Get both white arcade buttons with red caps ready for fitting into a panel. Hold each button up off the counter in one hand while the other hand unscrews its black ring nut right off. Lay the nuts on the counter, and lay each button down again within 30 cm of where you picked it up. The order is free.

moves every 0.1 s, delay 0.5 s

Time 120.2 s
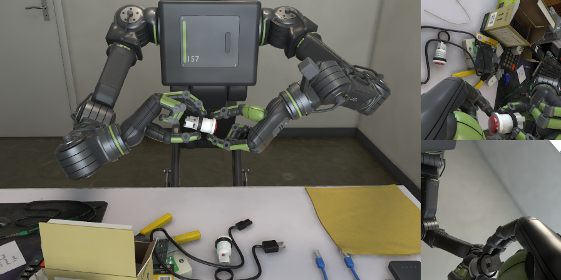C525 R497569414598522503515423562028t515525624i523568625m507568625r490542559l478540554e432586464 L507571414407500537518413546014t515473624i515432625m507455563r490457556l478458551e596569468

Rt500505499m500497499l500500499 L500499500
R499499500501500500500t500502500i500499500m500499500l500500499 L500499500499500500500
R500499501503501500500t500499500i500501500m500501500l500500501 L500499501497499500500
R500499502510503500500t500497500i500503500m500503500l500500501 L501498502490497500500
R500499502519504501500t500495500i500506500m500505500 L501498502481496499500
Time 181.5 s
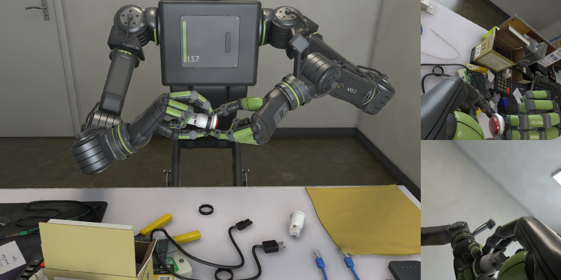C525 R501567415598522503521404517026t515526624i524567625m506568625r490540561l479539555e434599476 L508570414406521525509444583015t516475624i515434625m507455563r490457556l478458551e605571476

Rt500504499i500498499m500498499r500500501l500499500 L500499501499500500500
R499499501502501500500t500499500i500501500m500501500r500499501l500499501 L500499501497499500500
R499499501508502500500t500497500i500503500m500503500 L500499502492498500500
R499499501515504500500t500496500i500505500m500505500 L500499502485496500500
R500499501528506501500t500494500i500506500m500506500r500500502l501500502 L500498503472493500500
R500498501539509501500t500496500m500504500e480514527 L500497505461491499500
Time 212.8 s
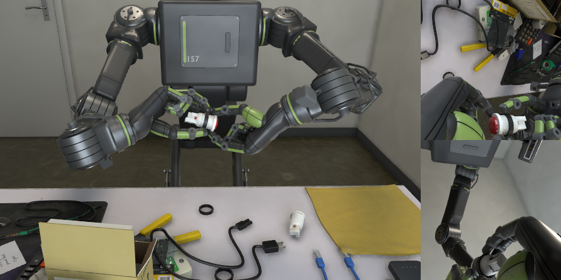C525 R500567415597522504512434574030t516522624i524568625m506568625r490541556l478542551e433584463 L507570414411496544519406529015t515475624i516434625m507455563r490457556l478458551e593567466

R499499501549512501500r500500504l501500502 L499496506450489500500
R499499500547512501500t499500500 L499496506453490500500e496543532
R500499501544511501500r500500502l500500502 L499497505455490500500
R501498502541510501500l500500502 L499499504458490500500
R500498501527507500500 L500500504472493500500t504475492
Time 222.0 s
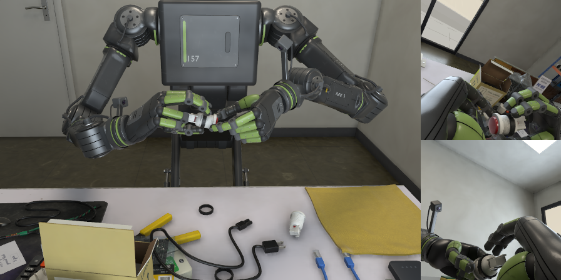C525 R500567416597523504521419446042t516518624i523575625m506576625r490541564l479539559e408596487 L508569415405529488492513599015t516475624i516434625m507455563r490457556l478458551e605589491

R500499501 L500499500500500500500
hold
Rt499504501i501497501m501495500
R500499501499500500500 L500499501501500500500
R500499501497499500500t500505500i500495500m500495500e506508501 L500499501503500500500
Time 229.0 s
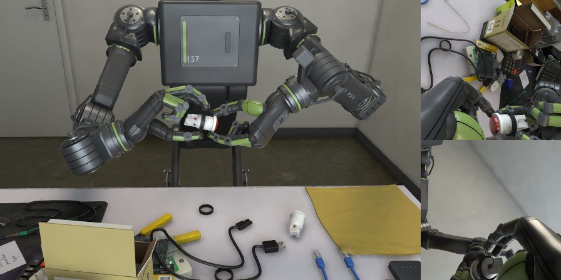C525 R499567415597523504522405520041t515518625i524575625m506575625r490540562l478540555e425597477 L507570414405521524507441580015t517475624i516434625m507455563r490457556l478458551e603577478

R500499501524507500500e472477500 L500500503476494500500
L500501501
L500500499499499501500
hold
R500499501
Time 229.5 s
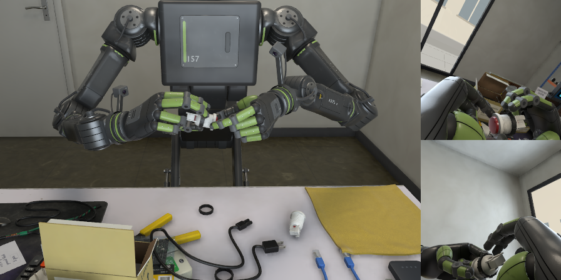C525 R499567416597523504520429432041t515518625i524575625m506575625r490540566l478539559e402591487 L507569415406526480488530595015t517475624i515434625m507455563r490457556l478458551e601596496

Rt500506500i500495500m501496500
L500499501501501500500
R500499501497499500500t500505500i500495500m500496500 L500499501503503500500
R500499501490497500500t500504500i500496500m500496500 L501499500509504500500t500476493
R500500501482496500500t500503499i499499500m500499500 L501499499518505500500
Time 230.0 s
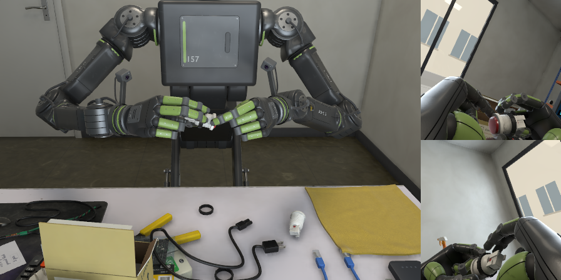C525 R499567415598522503516440422041t515518625i524575625m506575625r490540566l478539559e400589487 L507569415407523472484543589015t517475624i515434625m507455563r490457556l478458551e599599498

R500500500470493499500t501511497i499496499m500496499r500501498l501500499 L501499498530507500500
R500499500460491499500t501519495i499492498m499492497r500500497l501500497 L501500497541509501500
R500499501454490499500t501520494i499490497m499490496 L501501496546510500500e506461469
R499499501452489498500t501522493i499489497m500489496r500500497l501500497 L501501497548511500500e491475470
R499498501451488498500t502520494i499491497m500490496r500500497 L500501498549512500500
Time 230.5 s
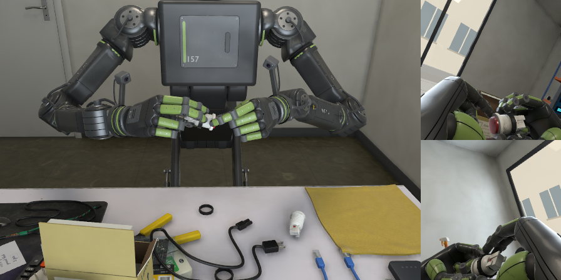C525 R499567416597522504518432429029t515524625i524568625m506569625r490540566l478539559e405595488 L507570415405525479488533594015t516475624i515434625m507455563r490457556l478458551e603593493

R499498501448487499500t502519495i499492498m500491497r500500497l500500498 L500502499552513500500
R499497502447487499500t502518495m500492497r500500497l500500498 L499502500552512501500
R498498502452489499500t501517495i499494498l500500498 L499503500548511501500
R498498502463491499500t501515496i499494499m500494498r499501498l500501498 L500502501537509500500
R499497501481495500500t500514496i499495499 L500500501518505500500
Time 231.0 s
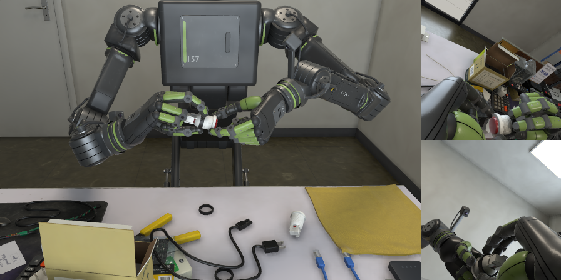C525 R499567415597522503522403503025t515527624i524567625m506569625r491540562l479539556e426597476 L507570414404523518506455589015t516475624i515434625m507455563r490457556l478458551e603576477

Rt500513496r500501499l500501499
R499499502499500500500t500512497m499495498r500501499l500501499 L500500502500500499500
hold
Rt500513497m500494498r500501499l500501499
Rt500508498i500496499m500496499
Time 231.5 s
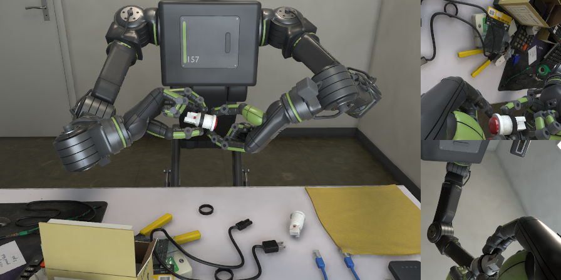C525 R498567415598522504511437577026t516526624i524567625m507569625r490540558l479540552e433583462 L507570415411492544520405525015t515475624i515434625m507455563r490457556l478458551e590570465

R500498501501500500500t500501500i500499500m500499500r500500501l500499500 L501500501499500500500
R500498501505501500500t500498500i500502500m500502500r500499501l500499501 L501499501495499500500
R500498501512503501500t500497500i500504500m500504500 L500498501488497500500
R499499502523505501500t500495500i500507500m500507500r500500501l501500501e497516513 L500498501477495499500
R500499503539509501500t499494500m500504500r500498503l500500502 L501496502461491499500
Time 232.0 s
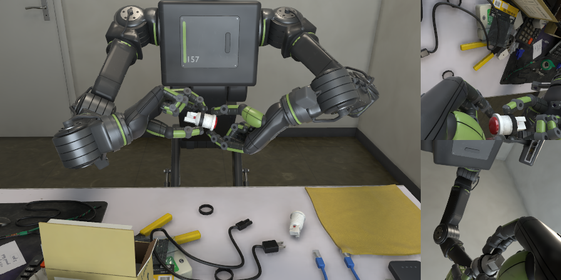C525 R498567415597522503511439578026t516526624i524567625m506569625r490542556l478542551e433583462 L507570415411493544520405524015t515475624i515434625m507455563r490457556l478458551e590570465

R501499502550512502500r500499506l501499505 L501495503449488499500
R500499502554513502500t500498500l500499504 L501495505445488499500
R500499501554513501500i500501500 L500495505446488499500
R500499501552513500500t500501500r500500502l500500502e469513534 L499495505449488500500
R499499501549512500500r500500502 L499496506451489501500
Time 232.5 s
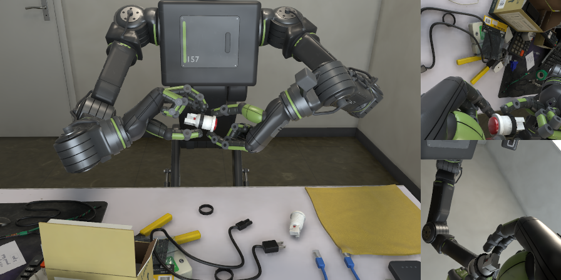C525 R498567415597523504518415549040t515519624i524574625m506575625r490540559l478540553e430590469 L507571414407509536515420558015t515475624i515434625m507455563r490457556l478458551e597572471

R500499501545511501500l500500502 L499497505454490500500
R500499501540510501500r500501501 L499499505460491500500
R499498501524506500500 L499500503476494500500
R499499500l501500501
L500500499499499501500
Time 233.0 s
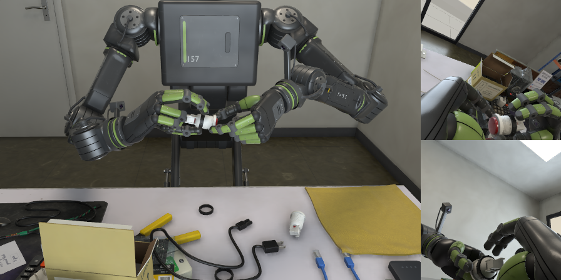C525 R498567416597522504522415452042t515518624i524575625m506575625r490540565l478539558e413599487 L508570415405529493494506600015t515475624i515434625m507455563r490457556l478458551e606585488

hold
hold
R500499502t500505500i500496500m500496500 L501499501501500501500
R500499502497500500500 L500499501503501501500
R500499501490498500500t500505500i500496500m500496500 L500499500509503501500
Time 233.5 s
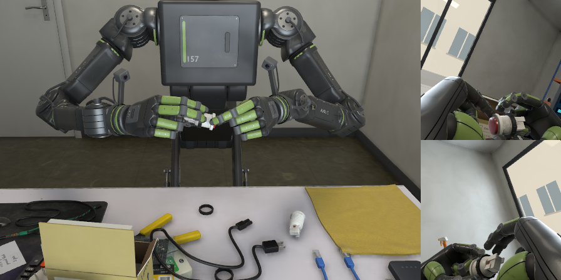C525 R498567415598522504517440422041t515518624i524575625m506575625r490541566l479539559e400590487 L507569415406524474486543589015t515475624i515434625m507455563r490457556l478458551e600597497

R500499501482496500500t500504500i500496500m500496500 L501498499518504501500
R500500500469493500500t500499500i500496500m500496500 L501499498531507500500
R500499500458490499500t500505499i499499500m500499500e549523488 L501500497542510500500
R500499501452489498500t501515496i499496499m500496498r500500497l500500498 L501501496548511500500
R500499501450488498500t502525493i499491498m500492497 L501501496550511500500
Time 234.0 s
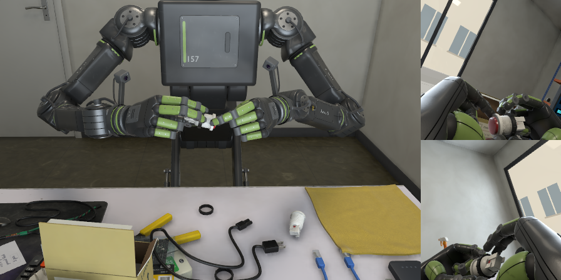C525 R498566416597522504518434427033t515523624i524571625m506571625r490541566l479539560e402592488 L507569415406524477487537592015t515475624i515434625m507455563r490457556l478458551e601596496

R500499501448488499500i499490497m500489496r500500497l500500497 L500502497552512500500
R499498502446487499500t502523493i499489497m500487495r499500497 L499503498554513501500
R499498502448487499500t502522493l501501498 L499502499551512501500t503475492
R499498501453488499500t501521494i499492498m500489497r500500497l501501498 L499502500546511500500
R499498502467492499500t501519494i499493498m500491497l500501498 L499502501533508500500
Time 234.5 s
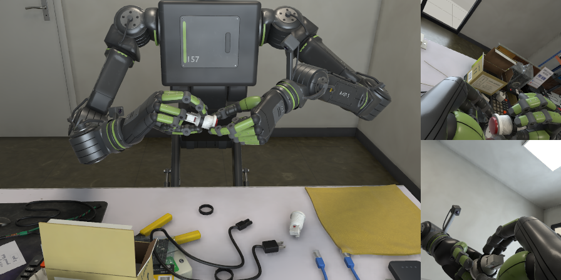C525 R498567415597522503523403497026t516527624i523568625m506569625r491541564l479539558e424599480 L507570414404524514504461592015t515475624i515434625m507455563r490457556l478458551e606575480

R499498502485496500500t501517495r500501497l500500498 L500500502515504500500
Rt501515496i499495499m499493498l500500498
Rt500513497r500501498l500501498
Rt500512497i499496499m500494498r500501498l500501498
Rt500511497
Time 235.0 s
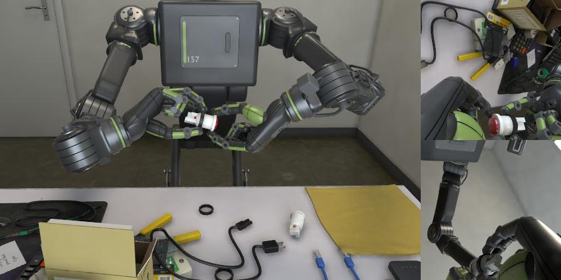C525 R498567415598522503512436576025t516527624i524567625m507568625r490541560l479541554e433584463 L507570414410494543520406527015t515475624i515434625m507455563r490457556l478458551e592568466

Rt500510497i499496499r499501499
R499499500
Rt500512497
Rt501514497i499495499m500493498 L500499501
Rt501515496i499494499m500492497
hold
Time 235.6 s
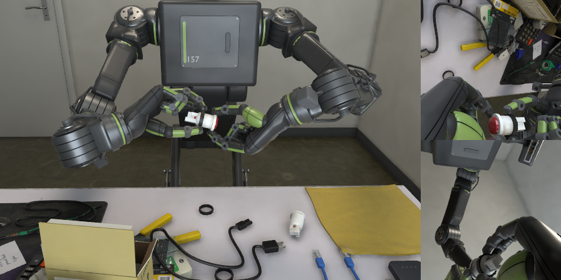C525 R498567415597522504511439578026t516526624i524567625m506568625r490542556l478542551e433583462 L507570415410492544520405524015t515475624i515434625m507455563r490457556l478458551e592568465

Rt500511497i499496499m500494498
Rt500504499i500499499m500498499
R499499501503501500500t500499500i500501500m500501500 L500499501497499500500
R499499501510503500500t500497500i500503500m500503500 L500499501490498500500
R500498502518505500500t500495500i500505500m500505500e499514510 L500498502481496499500
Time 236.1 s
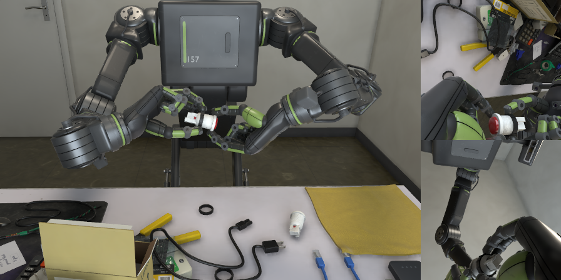C525 R498567415597522504511438578026t516526624i523567625m506568625r490543556l478542551e433583462 L507570414410492544520405524015t516475624i515434625m507455563r490457556l478458551e591568465

R500499502534508501500t500494500i500507500m500505500r500500503l500499501 L501496502466492499500
R501499502548511502500t499495500i500504500r500499504l501498505 L501496503452489499500
R500499502554513501500t499498500r500498507l500499504 L501496504446487499500
R499498502554513501500r500499504l500499502 L500495505445487500500
R499499501552512501500i500501500r500501503l500500502e472517536 L500495506448488500500
R500499501549512500500r500500502 L499496506452489500500
